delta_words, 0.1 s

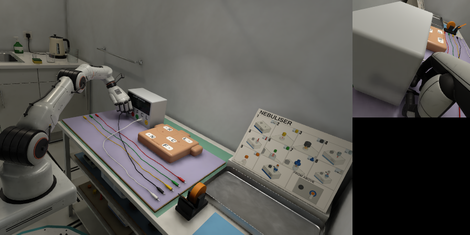R -248 577 1299, 22 95 22, 70 0 -71, 6, tips 24 47 154, 25 87 157, 9 61 98, -14 59 84, -32 58 77. Base. Camera 1424, 7 39 92, 99 -16 0

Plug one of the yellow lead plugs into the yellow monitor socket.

R left 2 up 6 near 1 open 1t500500500i500500501m499501506r501496506l502497505 B500500500
